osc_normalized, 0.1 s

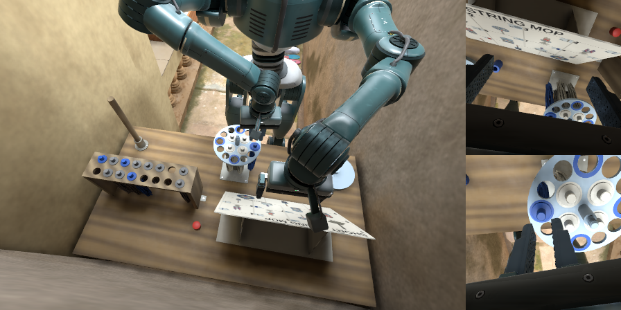R 386 -20 272, -1 0 -100, 14 -99 0, 20. L 608 58 373, 0 1 -100, 1 -100 -1, 110. Base. Camera 778 -46 841, -48 -6 -87, -15 99 2

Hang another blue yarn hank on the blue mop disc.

[0.041, -0.092, 0.026, 0.000, 0.000, 0.000, 0.63, 0.000, 0.000, 0.000, 0.000, 0.000, 0.000, -1.00, 0.000, 0.000, 0.000]
